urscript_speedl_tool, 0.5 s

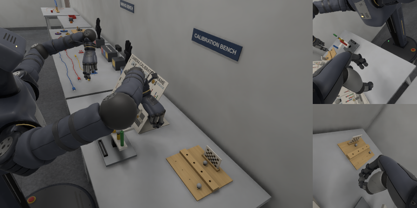R 37 536 650, 0 100 0, 78 0 -62, 8, tips 14 31 124, 24 54 126, 7 55 125, -10 43 56, -22 42 51. L -353 512 1024, 0 100 0, -15 0 99, 46, tips 15 -16 125, 24 -77 125, 6 -77 125, -10 -41 66, -21 -39 60. Base. Camera 683, 4 55 83, 100 -8 0

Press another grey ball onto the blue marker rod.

speedl(in_tool([-0.078, -0.163, -0.061, 0.01, 0.00, -0.19]), a=5) # right
rq_move(255) # right
set_thumb([0.000, -0.006, 0.002]) # right
set_index([0.000, 0.000, 0.000]) # right
set_middle([-0.001, 0.004, 0.002]) # right
set_ring([0.000, 0.000, 0.000]) # right
set_little([0.000, 0.000, 0.000]) # right
speedl(in_tool([0.000, 0.000, 0.000, 0.00, 0.00, 0.00]), a=5) # left
rq_move(133) # left
set_thumb([0.000, 0.000, 0.000]) # left
set_index([0.000, 0.000, 0.000]) # left
set_middle([0.000, 0.000, 0.000]) # left
set_ring([0.000, 0.000, 0.000]) # left
set_little([0.000, 0.000, 0.000]) # left
set_base([0.000, 0.000, 0.000])
